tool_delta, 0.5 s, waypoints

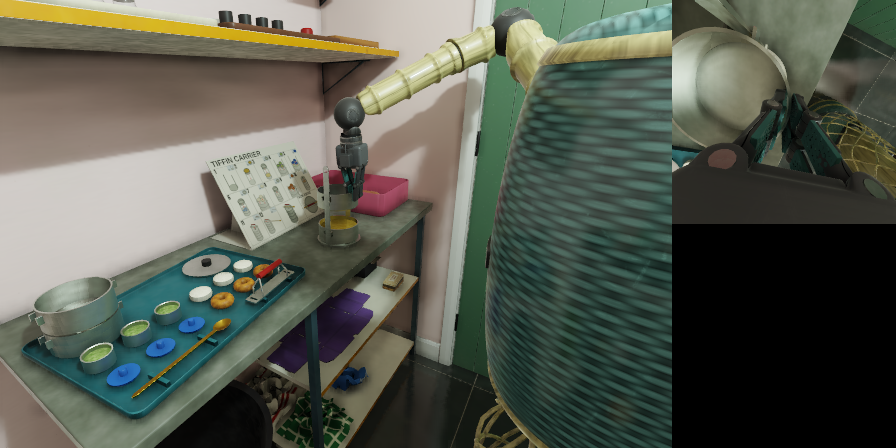R 48 309 1023, 6 100 4, 87 -3 -49, 7. Base. Camera 471, -1 37 93, 100 3 0

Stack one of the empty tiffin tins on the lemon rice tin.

R496499556501500500493 B500500500
